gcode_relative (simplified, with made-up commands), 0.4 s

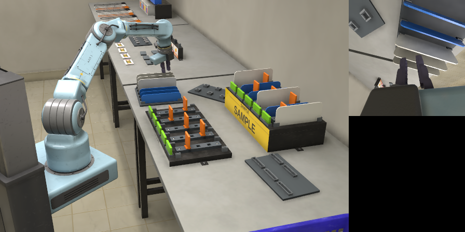R 744 178 130, 20 6 -98, -97 17 -19, 18. Base. Camera -619 -1114 765, 67 61 -42, 67 -74 -1

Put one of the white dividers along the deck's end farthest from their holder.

G91 G1 X-51.2 Y53.7 Z-1.7 A-4.0 B6.2 C36.8 S17.7
